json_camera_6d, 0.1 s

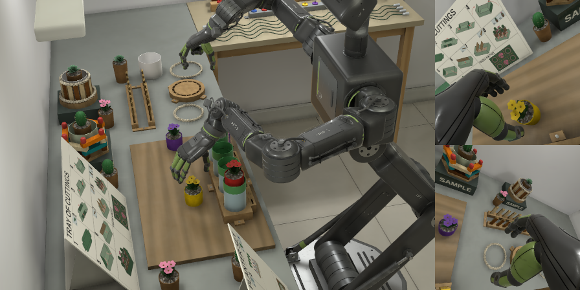R -62 -265 2139, 4 81 59, -97 -10 21, 76, tips 15 1 124, 24 92 125, 6 92 125, -10 40 66, -22 39 59. L -75 79 1887, 3 81 58, 94 -22 26, 73, tips 15 -3 124, 20 -90 125, 4 -91 126, -12 -91 122, -27 -93 108. Base. Camera 1301, -4 -81 -59
{"right": {"position": [-0.062, -0.265, 2.139], "rotation": [-0.225, 0.578, -0.784, -0.973, -0.098, 0.207], "gripper": 0.076, "thumb": [0.015, 0.001, 0.124], "index": [0.024, 0.092, 0.125], "middle": [0.006, 0.092, 0.125], "ring": [-0.010, 0.040, 0.066], "little": [-0.022, 0.039, 0.059]}, "left": {"position": [-0.075, 0.079, 1.887], "rotation": [-0.338, -0.540, 0.770, 0.941, -0.219, 0.259], "gripper": 0.073, "thumb": [0.015, -0.003, 0.124], "index": [0.020, -0.090, 0.125], "middle": [0.004, -0.091, 0.126], "ring": [-0.012, -0.091, 0.122], "little": [-0.027, -0.093, 0.108]}, "base": [0.000, 0.000, 0.000]}

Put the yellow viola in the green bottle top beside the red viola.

{"right": {"position": [-0.062, -0.265, 2.138], "rotation": [-0.225, 0.579, -0.784, -0.973, -0.099, 0.207], "gripper": 0.076, "thumb": [0.015, 0.001, 0.124], "index": [0.024, 0.092, 0.125], "middle": [0.006, 0.092, 0.125], "ring": [-0.010, 0.040, 0.065], "little": [-0.022, 0.039, 0.059]}, "left": {"position": [-0.076, 0.081, 1.889], "rotation": [-0.335, -0.541, 0.771, 0.942, -0.219, 0.256], "gripper": 0.073, "thumb": [0.015, -0.003, 0.124], "index": [0.020, -0.090, 0.125], "middle": [0.004, -0.091, 0.126], "ring": [-0.012, -0.091, 0.122], "little": [-0.027, -0.093, 0.108]}, "base": [0.000, 0.000, 0.000]}
